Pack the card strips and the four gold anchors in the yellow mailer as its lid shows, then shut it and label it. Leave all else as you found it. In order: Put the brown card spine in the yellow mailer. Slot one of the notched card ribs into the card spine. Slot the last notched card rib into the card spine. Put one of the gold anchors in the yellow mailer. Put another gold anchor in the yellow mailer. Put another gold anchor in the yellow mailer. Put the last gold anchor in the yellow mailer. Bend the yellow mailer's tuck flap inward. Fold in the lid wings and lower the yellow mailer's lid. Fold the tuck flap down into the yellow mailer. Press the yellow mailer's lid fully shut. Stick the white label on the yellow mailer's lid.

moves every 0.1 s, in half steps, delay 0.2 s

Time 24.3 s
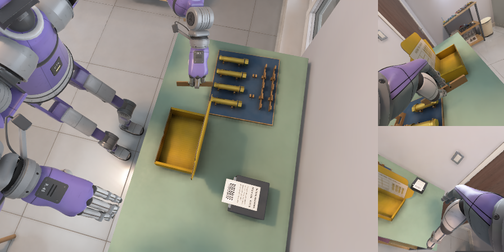C571 R442634257500600500592500460096t515488623i521606624m504606625r487607622e372635237 L495702356500599486505514599000t515461624i524448625m506447625r490457555e463658450

L470502389500514500500e539524405
L478504389500510500500
L485508388502508499500
L491510394504504499500
L495510409
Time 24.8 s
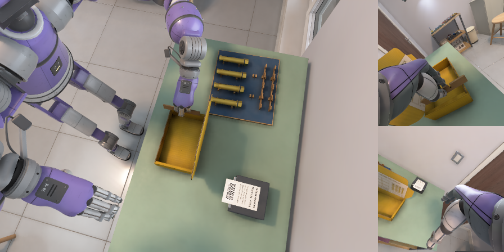C571 R442634257500600500592500460096t515488623i521606624m504606625r487607622e371635237 L484702329497599487522513597000t515461624i524448625m506447625r490457555e472666428

L499510429502500499500
L500506463502500499500
hold
L500500500
hold
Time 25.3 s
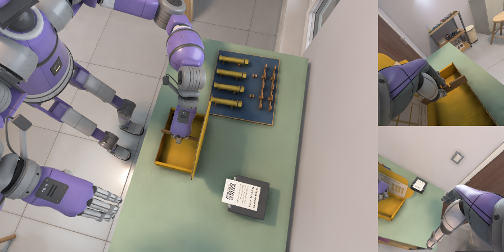C571 R442634257500600500592500460096t515488623i521606624m504606625r487607622e371635237 L483705309497599490525510596000t515461624i524448625m506447625r490457555e475668407

L503504500
L509518495504498499500
L515534493510498499500
L512546495
L506550498
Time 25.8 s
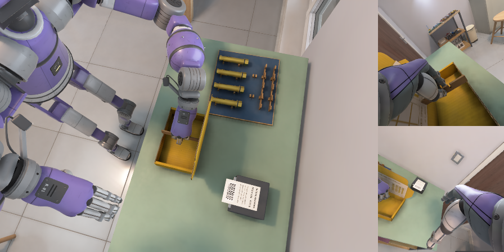C571 R442634257500600500592500460096t515488623i521606624m504606625r487607622e371635237 L483706308498600491524509597000t515461624i524448625m506447625r490457555e475668406

L500546500
L500536500
L503530500e497506500
L503526500t503485495i497509497
L503516500
